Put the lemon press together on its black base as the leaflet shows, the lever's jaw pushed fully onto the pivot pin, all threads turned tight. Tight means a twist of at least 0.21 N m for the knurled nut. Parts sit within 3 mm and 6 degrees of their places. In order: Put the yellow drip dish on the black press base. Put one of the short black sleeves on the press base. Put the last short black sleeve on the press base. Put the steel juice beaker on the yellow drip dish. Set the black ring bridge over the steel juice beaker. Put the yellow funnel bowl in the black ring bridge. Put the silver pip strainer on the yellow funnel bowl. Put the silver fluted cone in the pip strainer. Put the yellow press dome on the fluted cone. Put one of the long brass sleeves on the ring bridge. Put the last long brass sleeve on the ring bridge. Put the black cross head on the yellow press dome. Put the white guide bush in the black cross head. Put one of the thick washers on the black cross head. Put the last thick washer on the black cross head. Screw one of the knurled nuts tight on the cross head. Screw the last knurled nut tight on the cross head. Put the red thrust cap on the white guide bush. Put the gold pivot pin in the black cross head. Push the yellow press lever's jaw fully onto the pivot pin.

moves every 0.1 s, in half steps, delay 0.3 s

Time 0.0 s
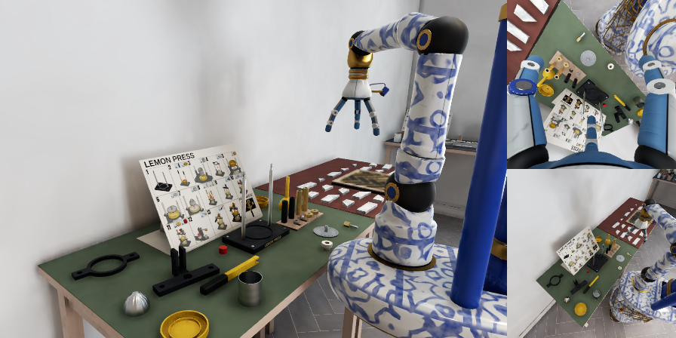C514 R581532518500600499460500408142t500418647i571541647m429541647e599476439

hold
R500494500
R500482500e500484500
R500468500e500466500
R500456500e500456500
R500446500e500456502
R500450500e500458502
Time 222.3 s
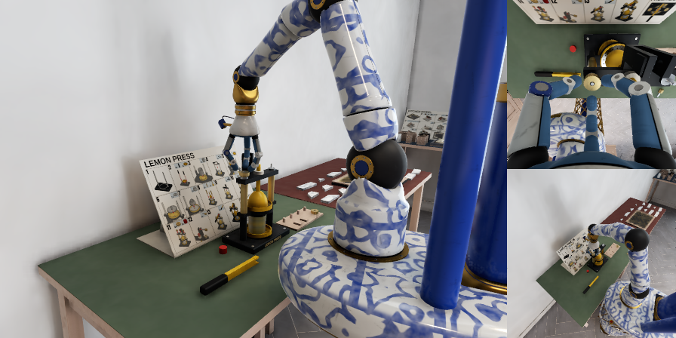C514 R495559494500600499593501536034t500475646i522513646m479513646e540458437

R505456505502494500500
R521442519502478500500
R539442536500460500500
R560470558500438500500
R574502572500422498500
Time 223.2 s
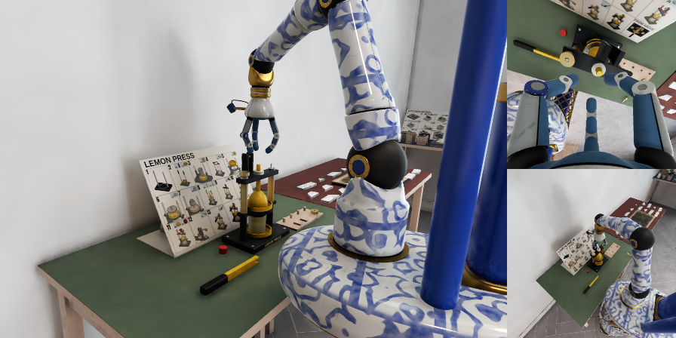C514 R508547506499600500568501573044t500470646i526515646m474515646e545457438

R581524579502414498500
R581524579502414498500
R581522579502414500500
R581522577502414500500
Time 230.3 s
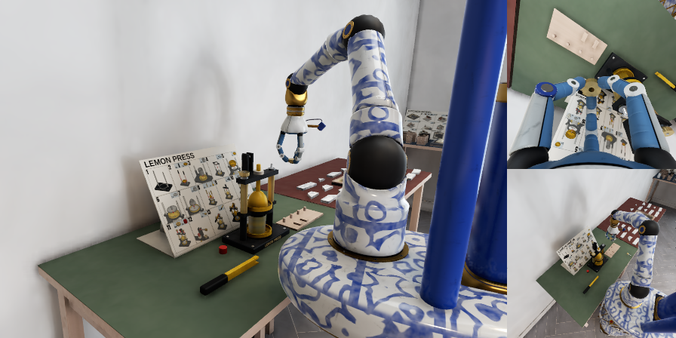C514 R535561535500600500446500416023t500481646i517510646m481510646e566470465

R451482460498436500500
R467500475500458500500
R485518490500480500500
R496516497
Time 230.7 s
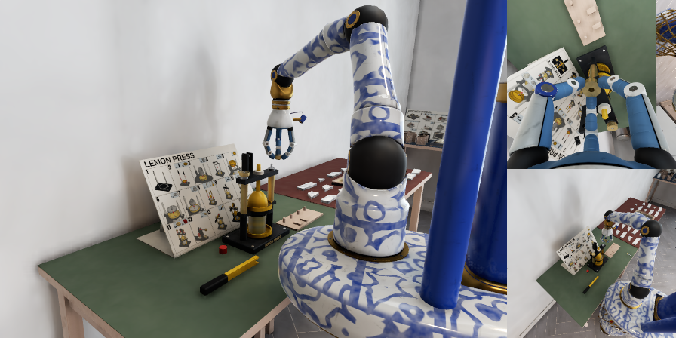C514 R522556524499600500504500400023t500481646i517510646m481510646e565466460

R500506500
hold
Ri487493494m512492494
R500500500500500502500
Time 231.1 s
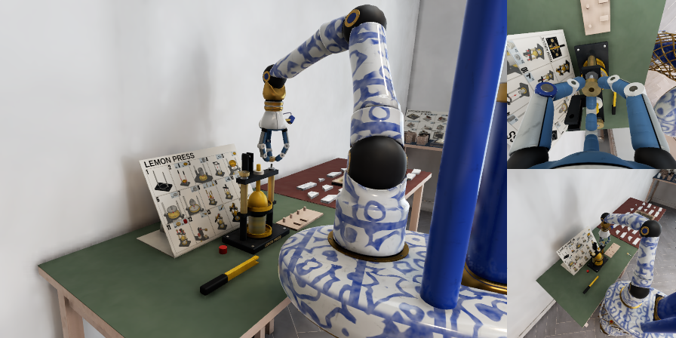C514 R517557521500600500524500403023t500481646i517510646m481510646e564466460

hold
hold
R502508502
R502518502498500500500
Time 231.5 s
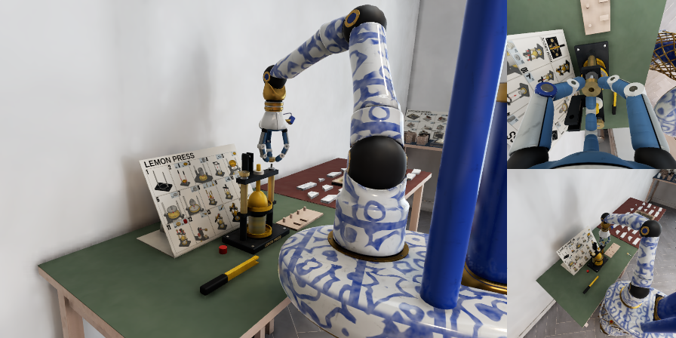C514 R517558521499600500524500403023t500481646i516510646m481510646e564467460

R500520502
R498518500502502498500
R498512500502504498500
R498504500500508500500
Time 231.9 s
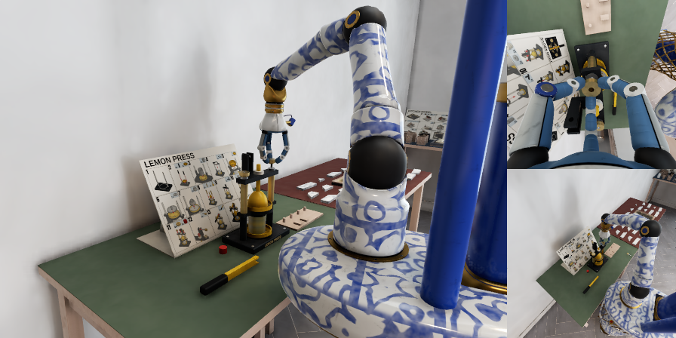C514 R517559521499600499524499403023t500481646i516510646m481509646e564467461

R498502500500520500500t500510495m512494494
R498502500500536500500
R498502500500568500500
R498502500500596500500
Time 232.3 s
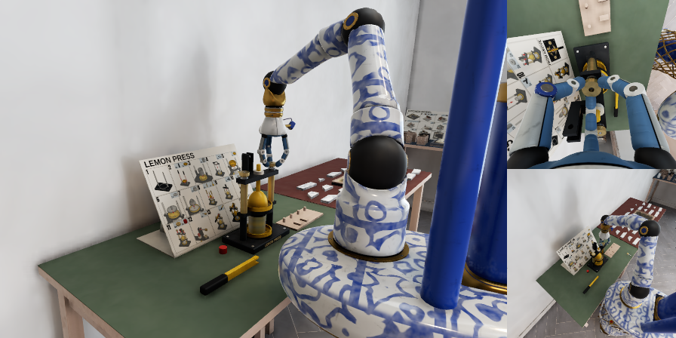C514 R517562521500600500521500402023t500481646i517509646m482509646e564468462

R498502500500608500500
R498502500500612502500
R498500500500612502500
R498500500500614500500e483498493
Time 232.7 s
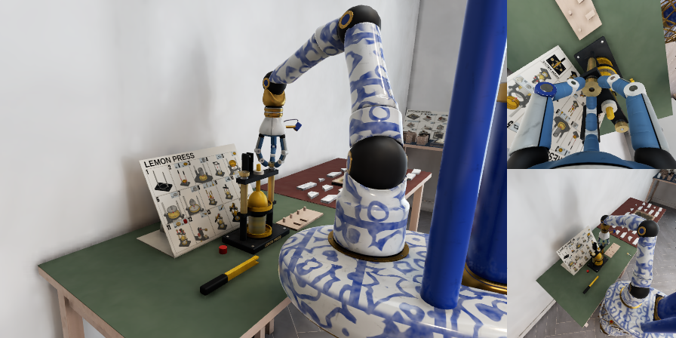C514 R517562521500600500474500403023t500481646i518509646m482510645e560466460

R498502500500612500500
R498502500500612502500
R498500500500612502500i486495493m510494495
R498500500498612500500
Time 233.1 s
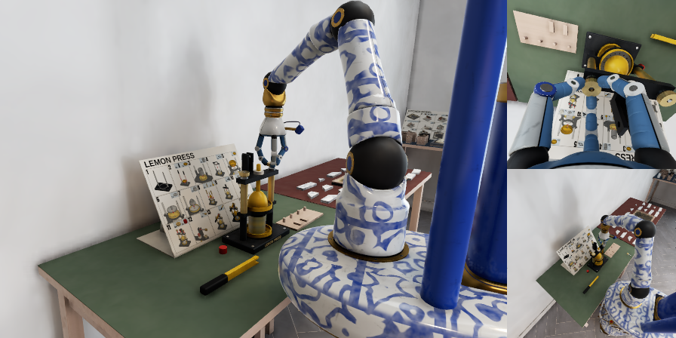C514 R517562521500600500411500455023t500481646i518509646m482510645e556465458

R498502500498612500500
R498502502500612500500
R498500502500610500500
R498500502500610502500
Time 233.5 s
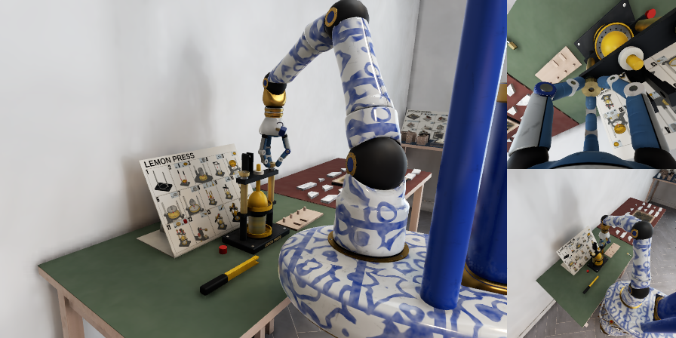C514 R517562521500600500407500536023t500480646i517509646m482510645e552464456

R498500502500612502500
R500500500500612500500
R498500500500610500500
R498500500500610500500
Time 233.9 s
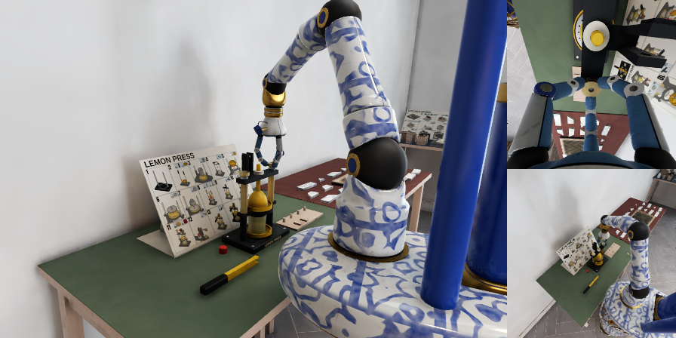C514 R517562521500600499464500593023t500480646i516509646m481509645e547464454

R500500502500610500500e486500496
R500502502500612500500
R500502500500612500500
R500500500500610500500
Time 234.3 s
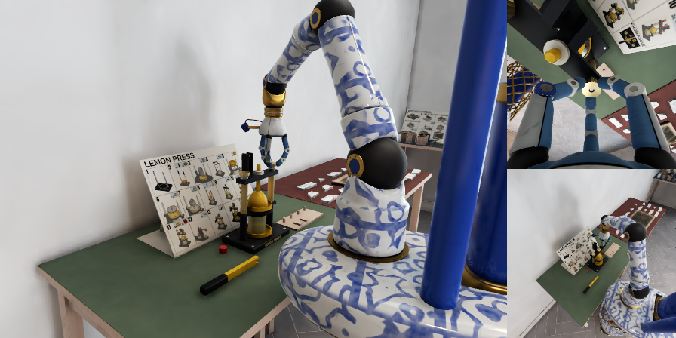C514 R517562521500600500545500589023t500481645i516510646m481510646e543464452

R500500500500610502500
R500502500500610502500
R500502500498610500500
R498500500498608500500
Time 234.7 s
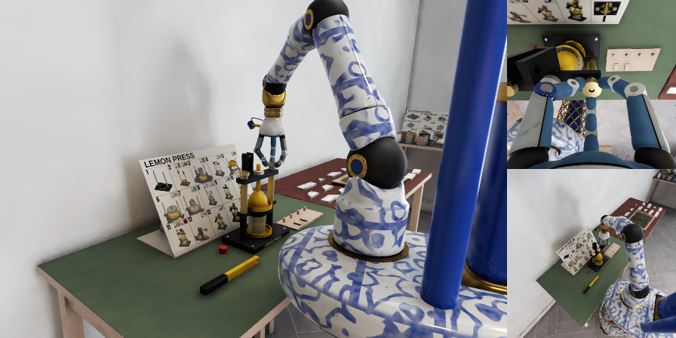C514 R517562521500600500597500526023t500481645i517510646m481510645e539464451

R498500500500592500500
R498502498500570500500
R498502498500538500500
R498500500500512500500
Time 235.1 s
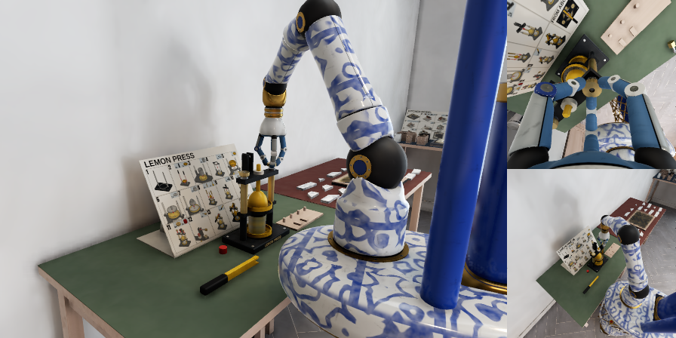C514 R517562522500600500585500447023t500482645i517510646m482510645e535465450

hold
hold
Rt500504498i493496497m506496497
R498502498500496500500t500499500i499500500m500499500
